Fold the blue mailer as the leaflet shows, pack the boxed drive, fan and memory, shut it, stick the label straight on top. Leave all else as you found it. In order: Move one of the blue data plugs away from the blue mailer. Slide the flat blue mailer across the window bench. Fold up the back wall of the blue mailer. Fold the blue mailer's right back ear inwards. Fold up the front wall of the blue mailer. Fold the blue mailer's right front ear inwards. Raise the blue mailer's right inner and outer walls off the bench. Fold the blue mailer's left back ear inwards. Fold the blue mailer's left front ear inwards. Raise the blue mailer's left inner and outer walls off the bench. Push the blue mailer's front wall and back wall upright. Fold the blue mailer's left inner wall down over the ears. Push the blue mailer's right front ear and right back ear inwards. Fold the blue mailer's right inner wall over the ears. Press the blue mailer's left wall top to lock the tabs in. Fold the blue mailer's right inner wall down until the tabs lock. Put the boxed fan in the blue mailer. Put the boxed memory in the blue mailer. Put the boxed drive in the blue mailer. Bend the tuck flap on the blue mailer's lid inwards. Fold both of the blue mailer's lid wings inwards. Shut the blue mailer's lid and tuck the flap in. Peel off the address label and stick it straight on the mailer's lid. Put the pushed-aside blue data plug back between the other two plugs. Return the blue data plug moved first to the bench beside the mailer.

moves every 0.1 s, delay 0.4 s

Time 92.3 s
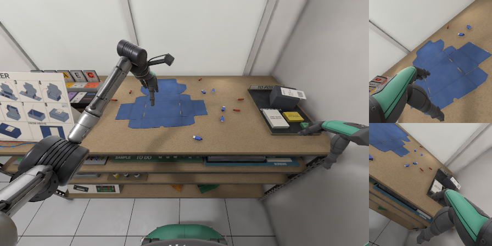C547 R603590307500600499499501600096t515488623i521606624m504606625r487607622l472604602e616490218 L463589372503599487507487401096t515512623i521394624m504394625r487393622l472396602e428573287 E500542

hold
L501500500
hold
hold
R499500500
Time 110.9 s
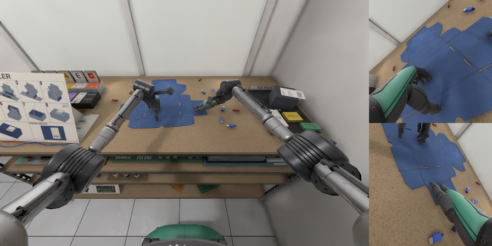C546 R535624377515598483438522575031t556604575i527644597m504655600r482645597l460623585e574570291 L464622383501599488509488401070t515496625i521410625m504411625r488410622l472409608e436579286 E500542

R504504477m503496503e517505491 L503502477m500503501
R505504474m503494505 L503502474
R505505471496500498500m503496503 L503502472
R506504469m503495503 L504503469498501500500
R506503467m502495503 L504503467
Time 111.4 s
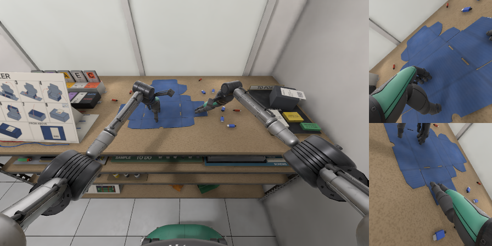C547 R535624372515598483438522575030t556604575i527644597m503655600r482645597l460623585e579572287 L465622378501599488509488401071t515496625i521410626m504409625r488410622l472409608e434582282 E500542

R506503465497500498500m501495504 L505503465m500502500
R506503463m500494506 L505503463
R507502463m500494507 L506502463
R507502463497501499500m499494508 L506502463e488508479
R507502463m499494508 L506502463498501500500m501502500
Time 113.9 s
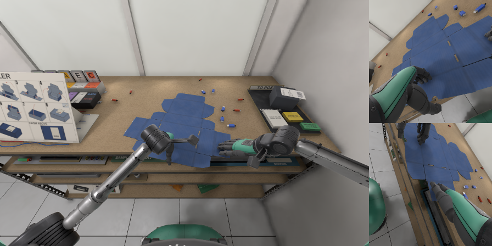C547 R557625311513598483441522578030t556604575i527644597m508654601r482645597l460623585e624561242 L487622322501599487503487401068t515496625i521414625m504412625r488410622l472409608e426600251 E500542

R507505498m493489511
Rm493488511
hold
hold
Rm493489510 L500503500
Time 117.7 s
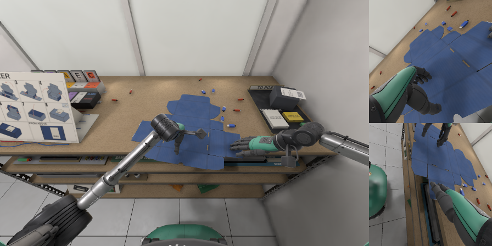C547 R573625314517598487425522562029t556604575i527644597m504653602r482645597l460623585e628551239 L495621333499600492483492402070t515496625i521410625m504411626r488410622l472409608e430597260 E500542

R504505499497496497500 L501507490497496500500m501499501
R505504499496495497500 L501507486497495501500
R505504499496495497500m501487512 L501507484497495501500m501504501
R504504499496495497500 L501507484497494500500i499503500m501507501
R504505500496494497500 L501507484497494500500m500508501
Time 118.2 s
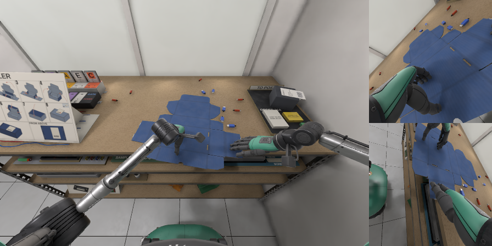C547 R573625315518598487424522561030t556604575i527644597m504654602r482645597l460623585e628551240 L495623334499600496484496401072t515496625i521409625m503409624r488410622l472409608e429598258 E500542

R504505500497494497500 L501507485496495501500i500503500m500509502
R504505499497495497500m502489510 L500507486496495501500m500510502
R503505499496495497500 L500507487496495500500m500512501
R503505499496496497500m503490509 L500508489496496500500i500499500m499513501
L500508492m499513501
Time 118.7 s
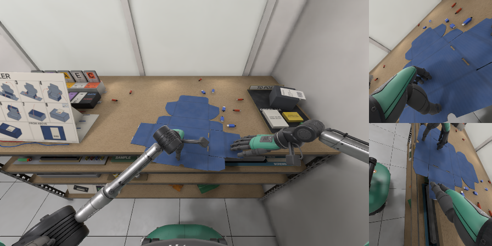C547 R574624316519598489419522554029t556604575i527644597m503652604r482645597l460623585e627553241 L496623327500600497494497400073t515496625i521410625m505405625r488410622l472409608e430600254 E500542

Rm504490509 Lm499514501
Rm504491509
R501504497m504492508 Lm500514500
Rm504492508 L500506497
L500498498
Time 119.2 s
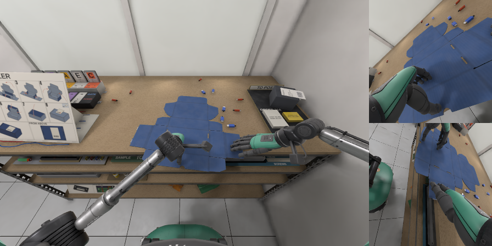C547 R575624317519598490415521549029t556604575i527644597m503651604r482645597l460623585e627554241 L496623323500600497500497400072t515496625i521411626m504406625r488410622l472409608e430601251 E500542

Rm504492508 L498489502
L490483513497502500500m500498500
Rm504493508 L481483523496504500500m500492500
Rm504493507 L469487531494506500500m500491500
Rm504493507 L461490537494507500500m500494500
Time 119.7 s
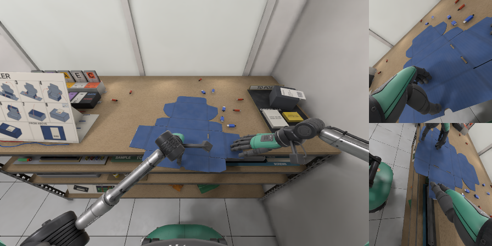C547 R575624317520598490416522549029t556604575i527644597m504652604r482645597l460623585e627554241 L496623322500600495500495400066t515496625i521411626m504419625r488410622l472409608e431601252 E500542

L457494540494506501500m500497500
Rm504494506 L456496540495504501500
L457500539496502500500
L457503539496501501500
Rm504495506 L458507538496500501500
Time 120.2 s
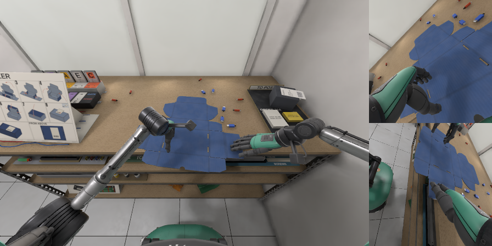C547 R575624317520598490416522549029t556604575i527644597m504652604r482645597l460623585e627554241 L484615335499599487492487401069t515496625i521411626m504412625r488410622l472409608e427597260 E500542

Rm504495505 L460510534497499501500
L473512522
Rm503496504 L488512510
Rm503495505 L497512502
L499510499
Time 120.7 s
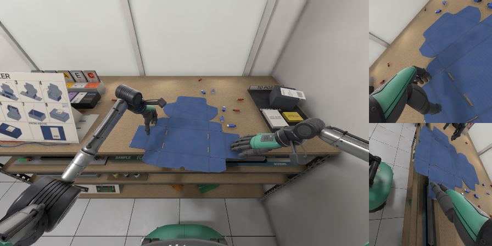C547 R575624317520598490416522549029t556604575i527644597m505653603r482645597l460623585e627554241 L460616355497597477488477403070t515496625i521411626m504411626r488410622l472409608e422588270 E500542

L498506495
Rm503495505 L497502491500499500500
L496502483
L495502476499498500500e485506482
L495502472499497500500
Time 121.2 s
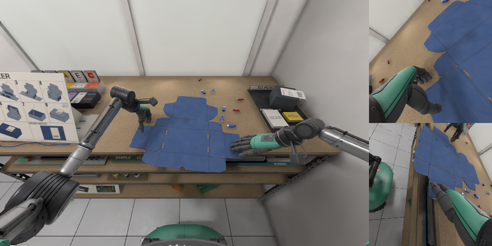C547 R575624317520598490416522549029t556604575i527644597m505653602r482645597l460623585e627554241 L453622360497597476489476404070t515496625i521411626m504411625r488410622l472409608e421587271 E500542

L495502472499497500500
L497502477499498500500
Rm502495506 L498501483
L499501490498499500500i500502500
hold
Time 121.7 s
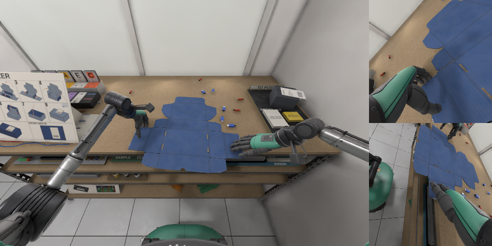C547 R575624317520597490416522549030t556604575i527644597m505653602r482645597l460623585e627554241 L451622351498597477492477403071t515496625i521410625m504410625r488410622l472409608e415589264 E500542

Rm501494506
Rm501495506
Rm500494506 L501500500
L501492502i501502500
Rm500495505 L503484503500500500500
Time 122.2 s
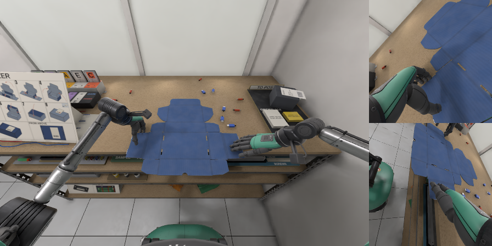C547 R575624317520597490416522549030t556604575i527644597m506654602r482645597l460623585e627554241 L449622344498597476494476403071t515496625i521410625m504411625r488410622l472409608e412591258 E500542

Rm500494506 L515482496502498500500i501500500
L531487486503497500500i500499500
L543492478503496500500
L549495475504496500500
L551499474504498500500
Rm500494507 L551502473504499500500
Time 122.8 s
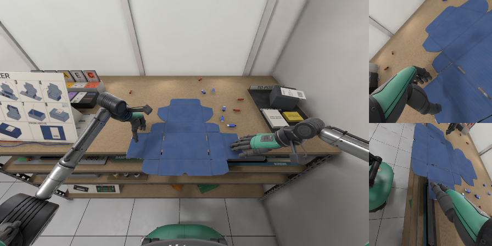C547 R575624316520597490415522548030t556604575i527644597m505653602r482645597l460623585e627554241 L452617343499597477495477403070t515496625i522412625m504411625r488410622l472409608e413590259 E500542

L550505473503500500500
L548507474503500499500
L538511480504500499500
R501502498 L526514487504500500500
R504492498 L513516494503500500500
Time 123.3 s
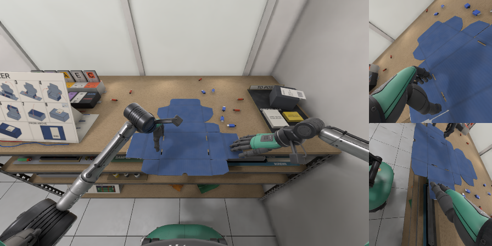C547 R575624316520597490415522548030t556604575i527644597m505654601r482645597l460623585e627554241 L477615331499599485500485401070t515496625i521411625m504411625r488410622l472409608e423596257 E500542

R507481499 L505517498503500500500
R505477503499502499500 L501511500503501500500
R501480508501504502500m500503496 L500505499504500500500
R495488518503508506500m500505494 L499506497508500499500
R490496529505512509500m500505495e495512508 L499508497513500500500m500499500
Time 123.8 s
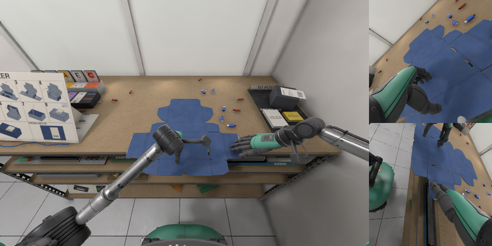C547 R576623316520597489415523548029t556604575i527644597m505651604r482645597l460623585e627553241 L495621322500600492501492400070t515496625i521411625m504411625r488410622l472409608e430600253 E500542

R487502535506514511500 L500507497513500500500
R487503538508514512500 L500505497511500500500m500498501
R488506540510513512500 L500504497511501500500
R489507544511510512500 L500504497512500500500e488499490
R492510546512506513500 L499505497514500500500t500499499
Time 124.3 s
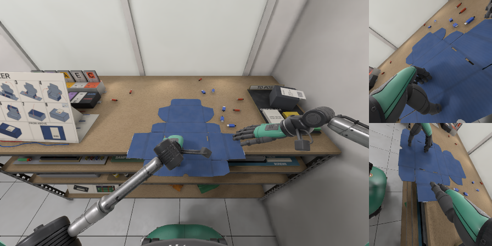C547 R574616323512599490420515558029t556604575i527644597m505653603r482645597l460623585e627553243 L495624322500600506501506400070t515496625i521411625m504412625r488410622l472409608e427601248 E500542

R495513547514501514500 L499505497515500500500m501498500
R498516546515497514500 L499505497515500500500
R499519544514495513500 L499505498514500500500t500499500m500499500
R500517535511495510500 L499504499510500499500m500501500
R499514526508496508500 L500503500506500500500
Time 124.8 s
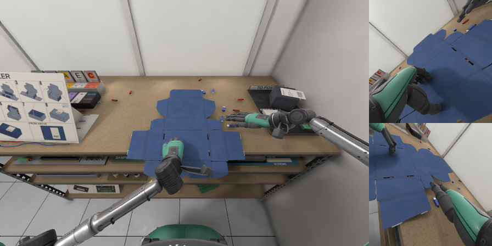C547 R567619346488599506433487573030t556604575i527644597m505653602r482645597l460623585e620566249 L495625321500596529500529404070t515496624i521411625m504411626r488410622l472409608e421601242 E500542

R500512523507497507500 L499502500503500500500t500499501m499502500
R499512522507496507500
R498508514505497505500 L499501501
hold
Lm500501500
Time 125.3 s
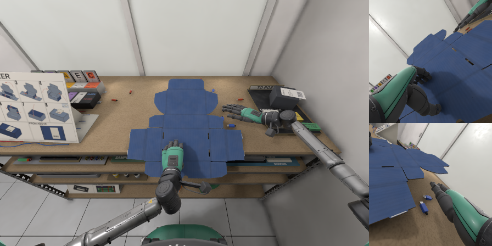C547 R566626367466591524433459562030t556604575i527644597m505653602r482645597l460623585e603581260 L495627321500587548500548413071t515496624i521411625m504409625r488410622l472409608e418600236 E500542

hold
Lt501500500
R500500501
R489501502501499501500
R470504504502497502500
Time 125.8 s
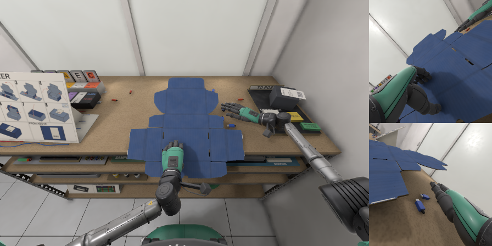C547 R565629374459586529434450556030t556604575i527644597m505653602r482645597l460623585e595583268 L495627320500587549500549413070t515495625i521411625m504411625r488410622l472409608e418600236 E500542

R457505504502495503500
R452504504502494502500
R454503503501495501500e483503509 L500501501499500500500
R457502502501495501500e485502509 L500501501497500500500
R464501502500495501500 L501500502493500500500
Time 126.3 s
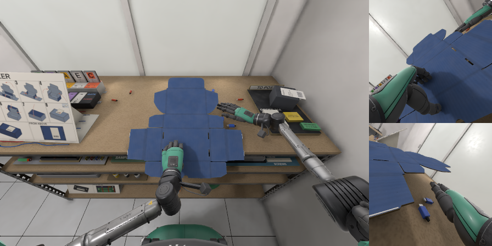C547 R557630375456585529434447554030t556604575i527644597m505653602r482645597l460623585e593584269 L495627321500587549500549413070t515495625i521411625m504411625r488410622l472409608e418600236 E500542

R472501501500495500500 L502500503486500500500
R482500500500496500500 L502500504481500500500t501500499m501501501
R492499500500497500500 L502501504480500501500
R498499499500497499500 L502502504479500501500e514501520
R500499498499496498500i500500499 L502505505478501500500t500501500i500499500
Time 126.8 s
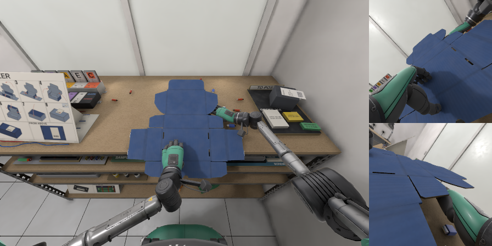C547 R535631376452584526430445546030t556604575i527644597m505653602r482645597l460623585e583585274 L495626321500590543500543410070t515495625i521411625m503411625r488410622l472409608e419600237 E500542

R501498498498496498500 L501506505477501500500m502500502
R501497498498497497500 L501507504476501501500
R498489496498494495500t500500499i500499501 L501509503479501501500i500497501m502497502
R492477494498489491500i500501500 L501511500485501501500i500496501
R484469488498487487500i500500501 Li501494501m502494501
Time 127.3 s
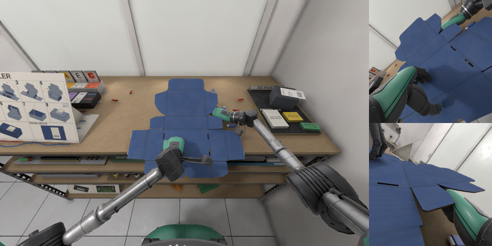C546 R532631375451585522426447542029t555604575i527643597m505653602r482645597l460623585e581584277 L496623322501599512501512401068t515496624i520413625m503413625r488410622l472409608e425601246 E500542

R478467482498486486500t500500499 L500516498i502493501m502493501
R478472473498486487500 Li503491501m501492501
R480479464499487489500t501500500e520493494 Li503489501m501491501
R485491461499489492500t503500500 Li503486500m500489500
R491503463499492495500 Li503486499m499489500
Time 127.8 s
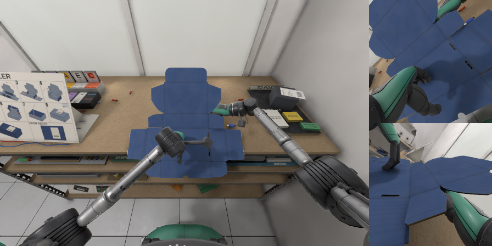C546 R528622369462592512413460530029t554604574i527644597m505653602r482645597l460623585e584580279 L496621323501600494501494400066t515496624i519416625m505415626r488410622l472409608e431601253 E500542

R496510470499495497500 Li503487499m499491500
R498512477499496498500t506498500 Li503487499
R502507497500498499500t505498500 L499509501i503488499m499493501
R508500524500502501500t505498500 Li502490498
R514497544500505502500t505497501 Lm499495501
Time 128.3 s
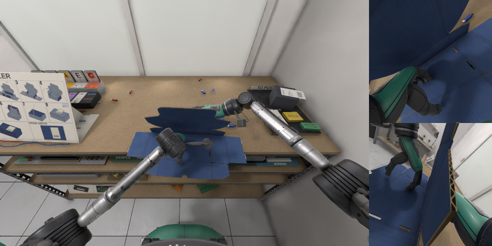C547 R520616350475597504404475513028t552605574i527643597m505653602r482645597l460623585e593578275 L496623322500600491500491400070t515496624i521413626m505411625r488410622l472409608e432601253 E500542

R519499551500507502500t503498501 Li500498499
R525508547500510501500 Li498507501m499494502
R532522539501514501500 Li498509501
R532528528501514500500 L498503499i498510501
R526525520501511500500t499501500 L498494499i498509501m499493502
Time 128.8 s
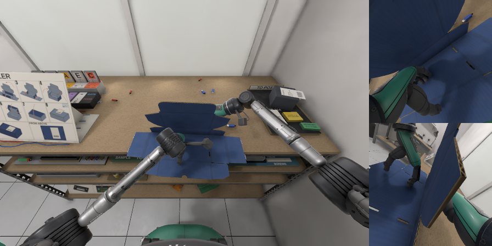C547 R524618357474597504405474515030t557603574i527643597m505653602r482645597l460623585e591578277 L496623322500600491500491400076t515496624i524401624m504411624r488410622l472409608e432601253 E500542

R515517513501507500500t498501500 L498491500
R507508506501504500500t497501500 L500493501i499500500m499500500
Li500498500m500505499
L500499499i501498500m501506499
hold
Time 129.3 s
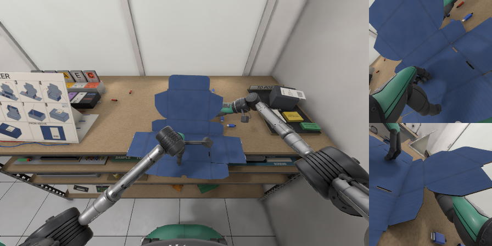C547 R538628373474596509410472534031t558603574i527643597m505653602r482645597l460623585e584576282 L496621322500599489500489401073t515496624i521412626m504405626r488410622l472409608e432601253 E500542

hold
R515502498500503500500 L501500503500506500500t500505501i500494500m500495500r500494500l500495498
R532505496500506500500 L502499505501513500500t500511501i500488500m500489500r500489500l500491496
R544507494500507500500e523501485 L503498507502517499500t500514499i500486499m500485500r500486500l500488495
R546507493500508500500e523500485 L503498508502518499500t500510498i500490498m500489500r500492500
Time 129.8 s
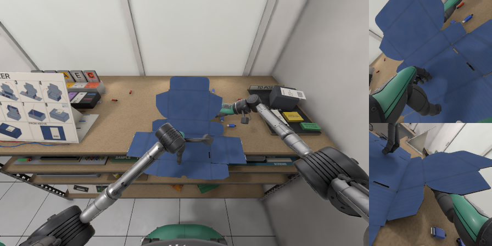C547 R539629374474596511411472536030t556604574i527643597m505653602r482645597l460623585e584576282 L496620322500599488500488401071t515496624i521411626m504410625r488410622l472409608e433600254 E500542

R544508493500508500500 L503498508502519499500r500494500
R537505495500507500500 L502498508502519499500
R525504496 L502499509502519499500
R513502498500502500500 L502499509502519499500
R505501500 L502499508502520499500
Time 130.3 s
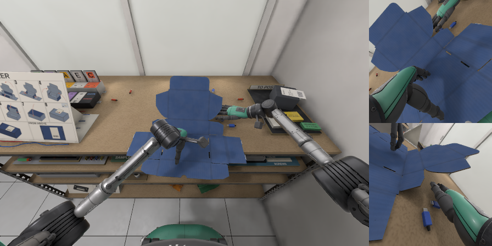C547 R558632372476596514416472546030t556604574i527643597m505653602r482645597l460623585e593577276 L497619325497600491475490404096t515511623i521395624m504395626r488396622l472396603e429599256 E500542

L502499508502520499500
L503499508501519498500
L502500509501518498500
L502500509501518498500
L502500508501519498500
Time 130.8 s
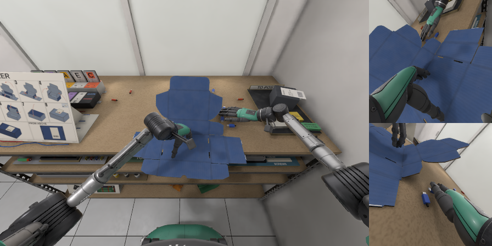C547 R567633371476596515419472551030t556604574i527643597m505653602r482645597l460623585e597577273 L499619330496600496441494419096t515512623i521394624m504394626r488393622l472396602e424595260 E500542

L502500508501518498500
L502500508501517498500
L503501508501518498500
R500500499 L503501508501519498500
L502502508501519498500
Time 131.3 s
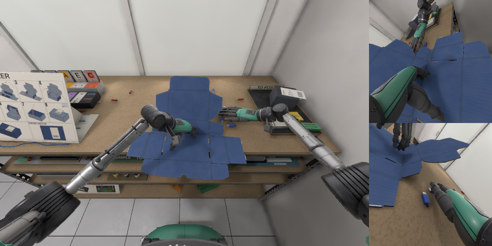C547 R567633371476596515419472551030t556604574i527643597m505653602r482645597l460623585e596577273 L500619334498600498417497444096t515512623i521394624m504394626r488393622l472396602e422591266 E500542

L502502508501518498500
L501503506501514499500
L501504504500508499500
L500507502500503499500
L500511500500501500500
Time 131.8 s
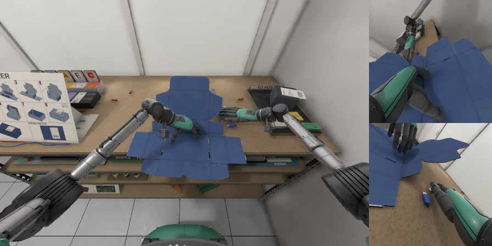C547 R567633371476596515419472551030t556604574i527643597m505653602r482645597l460623585e597577273 L501620339501600500403501475096t515512623i521394624m504394626r488393622l472396602e424587272 E500542

L500514499
L500513499
L499510499
hold
Lm500499500
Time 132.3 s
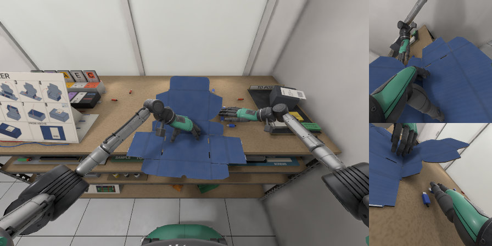C547 R567633371476596515419472551030t556604574i527643597m505653602r482645597l460623585e597577273 L502624340502600500401502486096t515512623i521394624m504394626r488393622l472396602e426586274 E500542

hold
Lt500498500
Lt500498501m499498501
R500501490499499499500 L499508500
R499502470499497498500 L499507500
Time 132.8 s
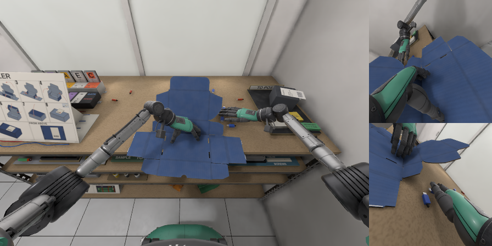C547 R567633371476596515419472551030t556604574i527643597m505653602r482645597l460623585e597577273 L502624341503600501401503486096t515513623i521394624m504395625r488393622l472396602e426587274 E500542

R497502455499495498500 Lt500497501
R496499452499494498500e530497462 Lm499498501
R495490458498495498500
R494479465497497497500
R490474469497500497500i500501499
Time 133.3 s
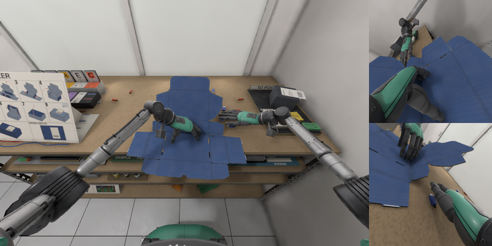C547 R567634362478597514416474548030t556604574i527643597m505653602r482645597l460623585e601578268 L502624341503600501401503486096t515513623i521394624m504394625r488393622l472396602e426587274 E500542

R485477468497504496500
R477483467497509496500i501500499
R468488468498512497500i501499500 Lm499497500
R463492473498514499500i502500499 Lt500497501
R463495481498515500500
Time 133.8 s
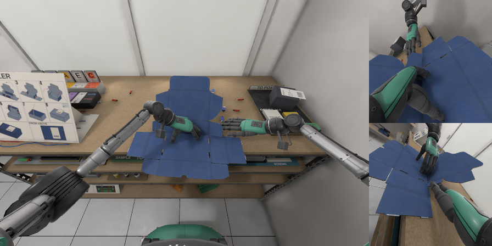C547 R563625341483598510413480546030t556604574i526643597m505653602r482645597l460623585e616572251 L502624341503600501401503486096t515513623i521394624m504394625r488393622l472396602e426587274 E500542

R468497489499515500500i502502498
R474500495499512500500m500501499
R495501498501505501500i500500501
R527501498503495503500m501501498 Lt501497500
R544502494504489504500i499499501
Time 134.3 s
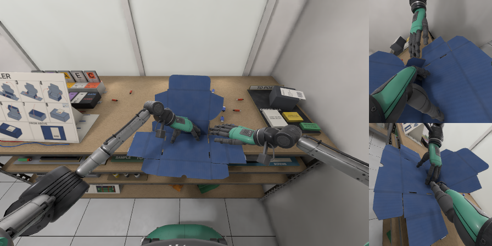C547 R546620327490599510426486566029t556604574i527643597m504653603r482645597l460623585e623564243 L502624341503600501401503486096t515512623i521394624m504394625r488393622l472396602e426587274 E500542

R541506487504487506500m500499500e516461483
R531511480504487506500e509476481 Lm498498500
R523513475505488506500e506482482 Lt501496501
R518514473504489505500 Lt501495501
R512510480502492504500 Lt501494502m498498501
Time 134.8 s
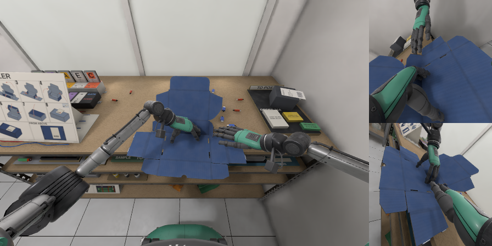C547 R553621323485598513425480563030t556604574i527643597m504654601r482645597l460623585e626557239 L502624341503600501401503486096t515512622i521394624m504393625r488393622l472396602e426587274 E500542

R505504492501496502500
R501501499 Lt501495501
Lt501496500
hold
hold
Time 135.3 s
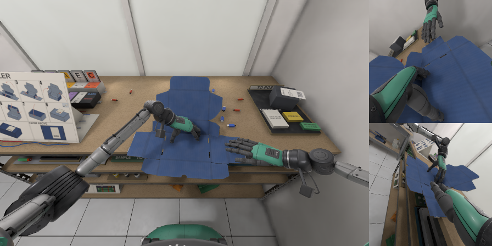C547 R563626312473595516418469547030t556604574i526643597m504653601r482645597l460623585e629548231 L502624341503600501401503487096t515512623i521394624m504393625r488393622l472396602e426587275 E500542

Lm499499500
hold
Lm499500500
hold
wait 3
Re499504497 Lm499501501
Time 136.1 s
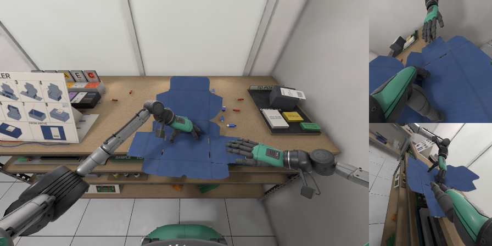C547 R562626312473595516417469547030t556604574i526643597m504653601r482645597l460623585e629548230 L502624341503600501401503487096t515511622i521394624m504393625r488393622l472396602e426587274 E500542

Re497514490
Re494523485
R500501500e491528482 Lt500496501
Re488530482
R500501500e485533482
Re481535483
Re478536484 Lm499501501
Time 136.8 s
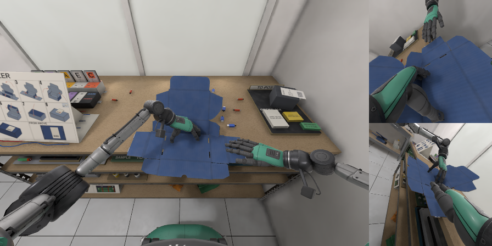C547 R562626311473595516417469547030t556604574i526643597m504653601r482645597l460623585e628553227 L502624341503600501401503486096t515512622i521394624m504393625r488393622l472396602e426587274 E500542

R500500501499500500500e475535486
R500501500e480526491
hold
hold
hold
